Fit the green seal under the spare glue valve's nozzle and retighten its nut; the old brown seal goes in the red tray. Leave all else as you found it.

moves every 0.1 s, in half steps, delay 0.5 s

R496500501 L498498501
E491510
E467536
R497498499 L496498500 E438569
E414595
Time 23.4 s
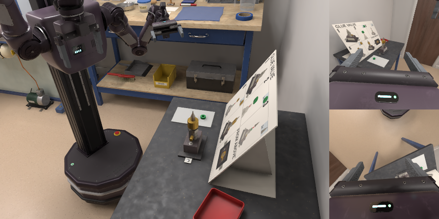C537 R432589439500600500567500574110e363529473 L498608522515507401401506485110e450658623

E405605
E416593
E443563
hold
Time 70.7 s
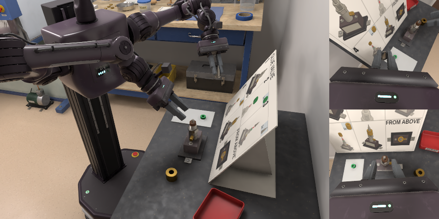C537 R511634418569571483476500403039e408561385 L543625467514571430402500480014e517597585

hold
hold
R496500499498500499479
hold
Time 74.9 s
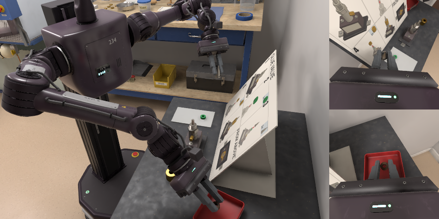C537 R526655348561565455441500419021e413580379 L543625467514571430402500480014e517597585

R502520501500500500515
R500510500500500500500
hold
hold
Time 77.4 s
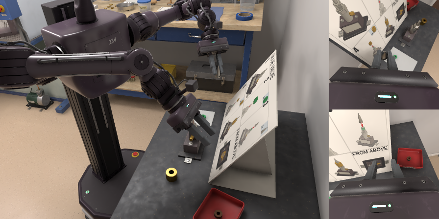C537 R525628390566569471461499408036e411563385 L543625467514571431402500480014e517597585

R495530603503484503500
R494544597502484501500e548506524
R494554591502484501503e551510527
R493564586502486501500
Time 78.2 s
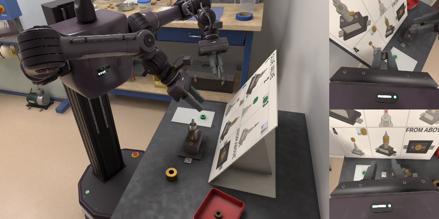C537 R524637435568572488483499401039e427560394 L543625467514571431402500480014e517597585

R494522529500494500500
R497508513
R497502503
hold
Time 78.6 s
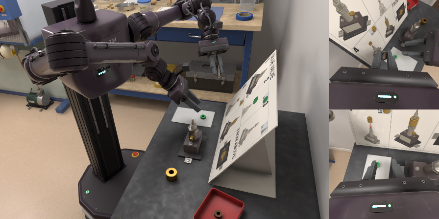C537 R524651452568573495493500400039e438566400 L543625467514571431402500480014e517597585

hold
R503514500501500498500
R510532498
R515538497
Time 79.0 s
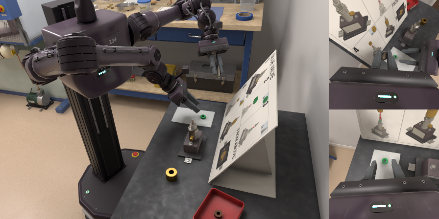C537 R524655456568573496495499400039e441568401 L543625467514571431402500480014e517597585

R521532497
R520526498
R517518501
R508510499
hold
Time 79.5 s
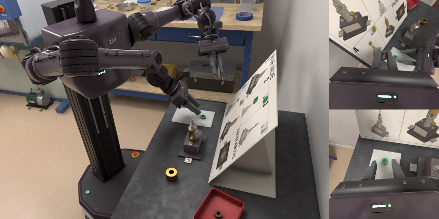C537 R525659455569573497495500400039e443572402 L543625467514571431402500480014e517597585

hold
R497498500503500500479
hold
R497498500500500500500
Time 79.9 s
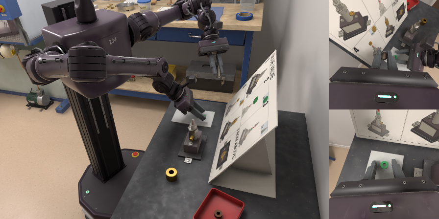C537 R530665455569573497495500400039e446576403 L543625467514571431402500480014e517597585

hold
hold
hold
hold
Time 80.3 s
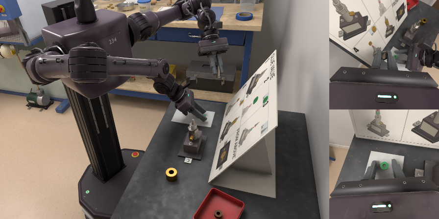C537 R530665455569572498495501400039e445576402 L543625467514571430402500480014e517597585

hold
R497476497e495480503
R495450496e486468498
R493434486500502500500e476466491
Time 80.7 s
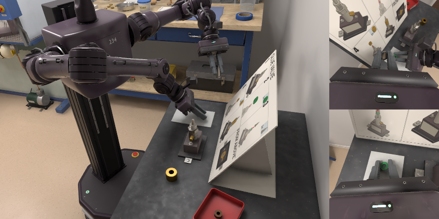C537 R530665455569573497495501400021e445576403 L543625467514571430402500480014e517597585

R488428474500504500500e469466484
R483422455500508500500e457460480
R476420438500512500500
R471424426500512500500
R469430419499512502500
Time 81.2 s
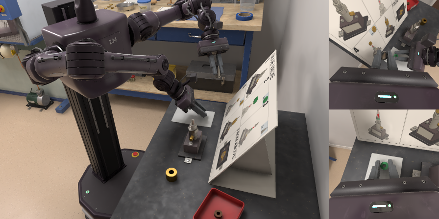C537 R530658455569573497495501400021e442570402 L543625467514571430402500480014e517597585

R468442411499514502500
R466456409500514500500
R468476416500510500500e441498471
R473496430498508499500
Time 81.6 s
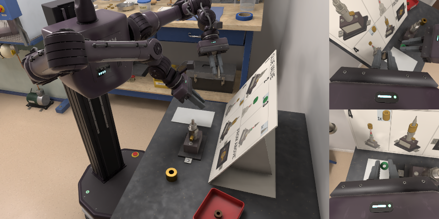C537 R526641443568572493488501401021e430562396 L543625467514571430402500480014e517597585

R482514456498506499500
R493524481
R497516495
hold
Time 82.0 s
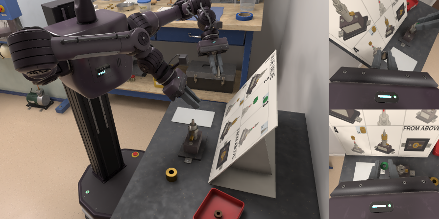C537 R518630422567573486478500402021e415559388 L543625467514571430402500480014e517597585

hold
hold
R498502499
R500506497
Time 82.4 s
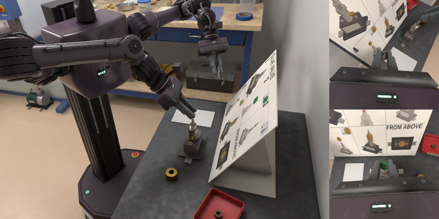C537 R516633416567573484476500403021e412561386 L543625467514571430402500480014e517597585

R501510498
R500510500
R497510500
R496510499
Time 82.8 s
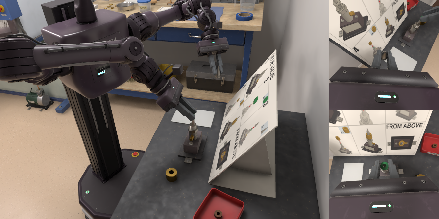C537 R516633416567572483476500403021e412561386 L543625467514571430402500480014e517597585

R496510499
R496510499
R496510499
R496510499
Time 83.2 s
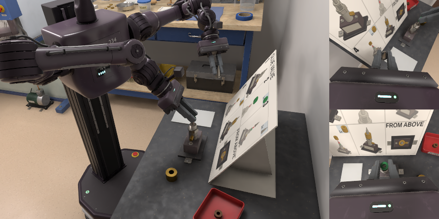C537 R517636416567573483476500403021e413563385 L543625467514571431402500480014e517597585

R496510499
R496506499
hold
hold
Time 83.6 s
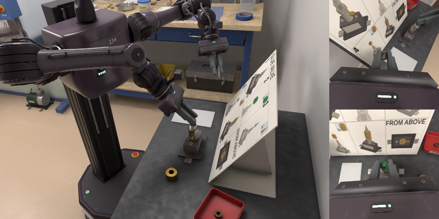C537 R517638416567572484476500403021e413564385 L543625467514571430402500480014e517597585

R497500500499500502515
hold
hold
hold
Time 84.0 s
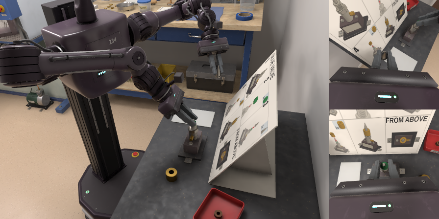C537 R517640416567572484476500403021e413565384 L543625467514571430402500480014e517597585

R497500500
hold
R493490502
R486472504
R479458500502500501500 L492498494
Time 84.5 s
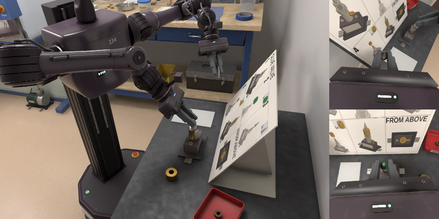C537 R517640416567573483476500403034e414564385 L543625467514571431402500480014e517597585

R472452493499498504500e469476503 L482498475501498498500
R468460479495492512507e466476503 L470500452501494498500
R466480456491482526500 L458504428500492500500
R466504438489472538513 L453504413500490500500e543420427
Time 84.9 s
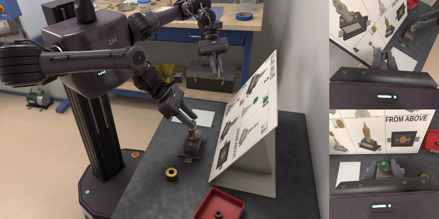C537 R516639416567573483476499403036e413563385 L543625467514571431402500480014e517597585

R467524431491468542500 L452504408500488500500e544416407
R466538432494466542506 L448504407500490500500e536416392
R466546438494466542500 L446502408498490499500e525420380
R467552443495464540500 L446500408498488499500e516430372
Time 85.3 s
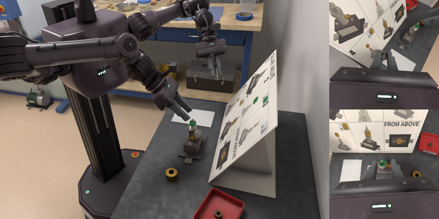C537 R510630413562577484481496402036e405559385 L539625460516571431403500477014e522587578

R470558449498464540500 L448500409498488499500e505442366
R472560453501464540500 L451504415498490499500
R474558460503466537500 L458508431500492500500
R479552469502472528500 L470512452499494502500e496496424
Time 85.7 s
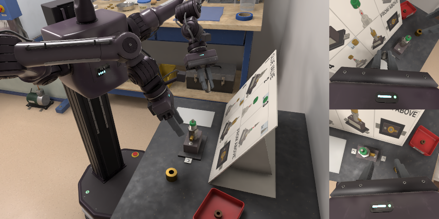C537 R502638397535594492512488401055e406559386 L527627437522571433405500468014e530569555

R487542484500484516500 L484520476e510522456
R495528496 L494522495498500499500e514528480
R499512502 Le508518494
L497500503
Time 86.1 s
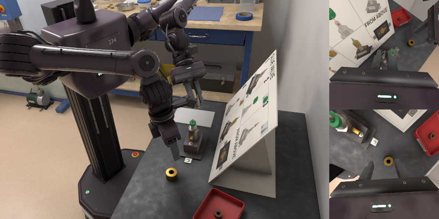C537 R497649387510599498538495407055e419560389 L518628420527571435408501462014e528558528

R497498500
hold
R499500502
hold
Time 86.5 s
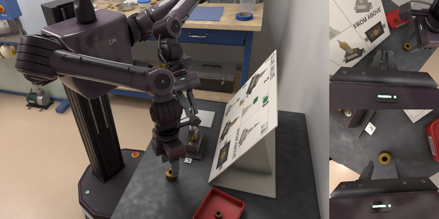C537 R495658383500600500547500412055e423563390 L515632415529571435408500460014e530562522

R500500503
L500500503
hold
L499498502
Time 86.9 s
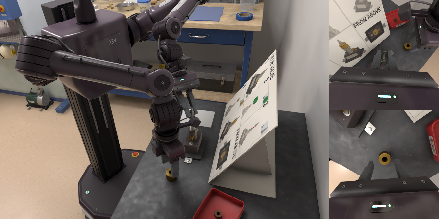C537 R495658383500600500547500412055e423563390 L515632415529571435408500460014e530562522

hold
L497498500
L498502499
L500506500
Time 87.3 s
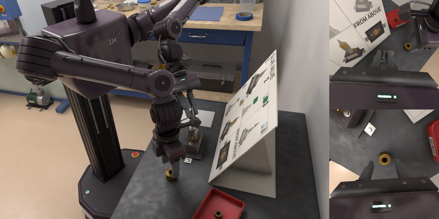C537 R495658383500600500547500412055e423563390 L515632415529571435408500460014e530562523

L500510500
L499510502
L499510502
R497498503 L499510502
L497508500
L497504500
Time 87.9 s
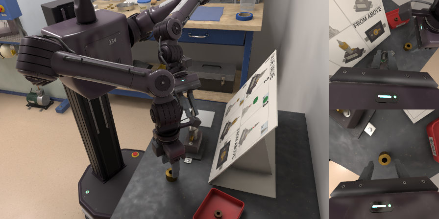C537 R495658383500600500547500412055e423563390 L515633415529571435408500460014e530562522

hold
hold
R500512500 L499500502500500500522
R500526500
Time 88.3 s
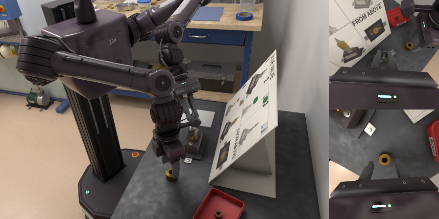C537 R495658384500600500547500412055e423563390 L516636415529571435408500460014e531563521

R500532500
R500530500e510532488
R500528500e507536485 Le504510498
R497522500e505526491 L497498500
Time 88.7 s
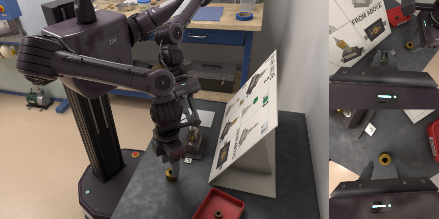C537 R495660384500600500547500412055e424564390 L515636415529570435408500460014e531563521

Re505514497
R499500502
hold
R499500502500498500460 L497496503
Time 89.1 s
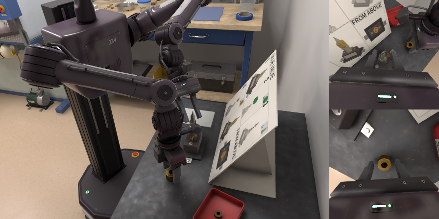C537 R496666383500600500547500412055e425569388 L516637415529571435408500460036e531564521

R497498500500500500460 L494482513
R497498500500500500460 L488466524
L485454534
R497498503500500500460 L488452542500500500517
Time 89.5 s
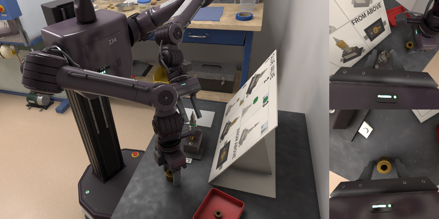C537 R496668383500600500547500412055e425571387 L515637415529571435408500460036e531564521

R499498502500500500464 L508462553502504501500e503508568
L527476564502508501539e510530594
L544490576500510500500e507548613
L553498581500510500540e501562621
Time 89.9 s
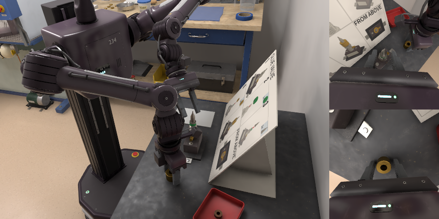C537 R496668383500600500547500412036e425571387 L513629420529570435408500460036e530561526

L556500583500510500533e488572620
L556500583500512500532e476578613
L554500582500512500500
L554498582500510500500
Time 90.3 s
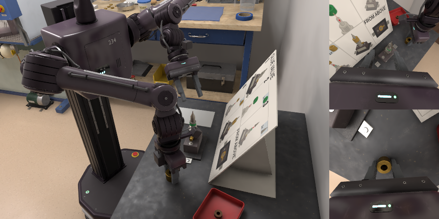C537 R496668383500600500548500412036e425571387 L519625433525571434406500465063e531566546

L551500576501510498500
L546500567501510498500
L533500548
L521498531500504500500
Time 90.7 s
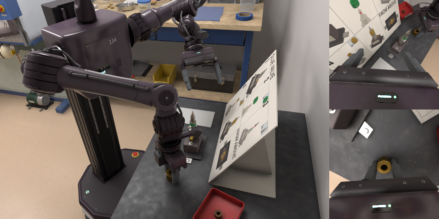C537 R496668383500600500547500412036e425571387 L533625453518570431403500474110e526583572

L508498515
hold
L497498500
hold
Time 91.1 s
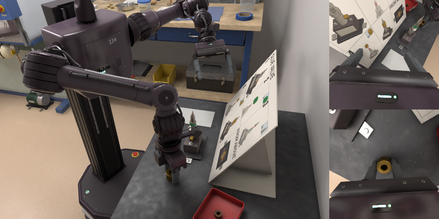C537 R496668383500600500547500412036e425571387 L542625465515570430402500479110e518596584

hold
hold
L496498499
R496496499 L496496499
L496496499
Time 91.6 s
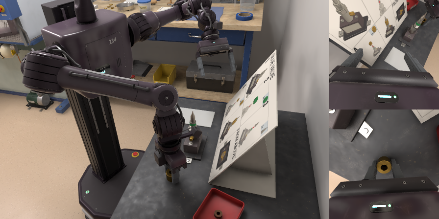C537 R496668383500600500547500412036e425571387 L544625467514570430402500480110e517597585

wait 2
R497478500
R497454503
R499440507501492498500
R503434513500482500500
R509428521500468500500
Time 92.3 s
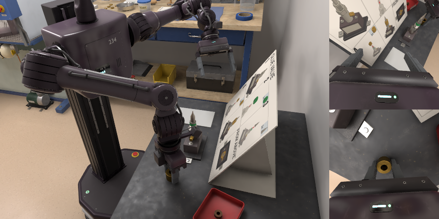C537 R496667383500600500547500412036e425571387 L543625467514570430402500480110e517597585

R515424528500454500500
R517422533500446500500
R517424535500444500500
R518428541500444500500
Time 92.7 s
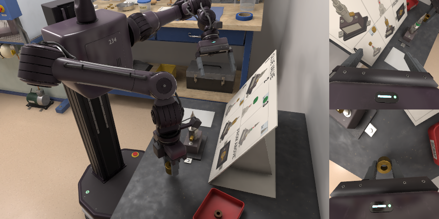C537 R496656385500600500553500415036e423565389 L543625467514570430402500480110e517597585

R521432546500446500500
R526436550500446500500
R528442554500444500500
R529456558500444500500
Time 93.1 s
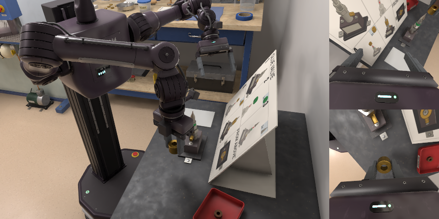C537 R500639391500600500581500442036e425555397 L543625467514570430402500480110e517597585

R530472561500446500500
R528492557500452500500
R524508549501460498500
R516518531501476498500
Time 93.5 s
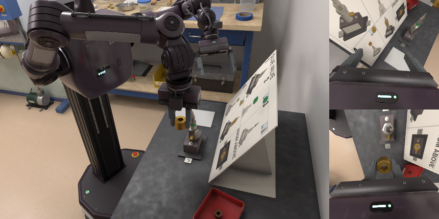C537 R506625402500600500598500480036e429547409 L543625467514570430402500480110e517597585

R504522514500490500500
R499514504
R496504502
hold
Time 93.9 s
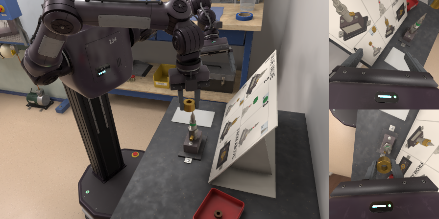C537 R513623415500600500599500517036e435545418 L543625467514570430402500480110e517597585

hold
hold
hold
hold
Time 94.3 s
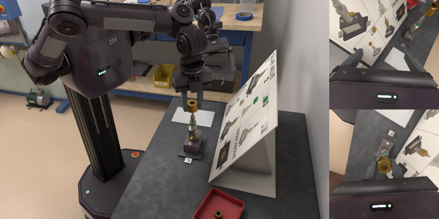C537 R515626417500600499598500522036e436547418 L543625467514570430402500480110e517597585

R496500499
hold
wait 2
R498514499
R500532497501500498500
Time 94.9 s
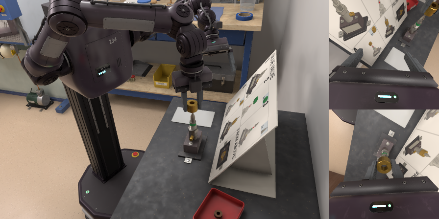C537 R514627417500600499598500521036e436547418 L543625467514570430402500480110e517597585

R500540497
R498538499
R497532500
R496526502
R497520500
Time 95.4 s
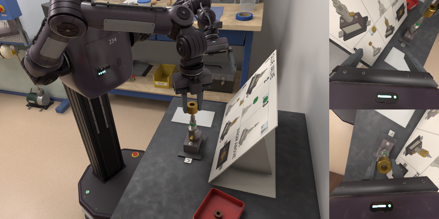C537 R515630416500600500598500521036e437548416 L543625467514570430402500480110e517597585

R497516500
R497514500
R497512500
R496508499
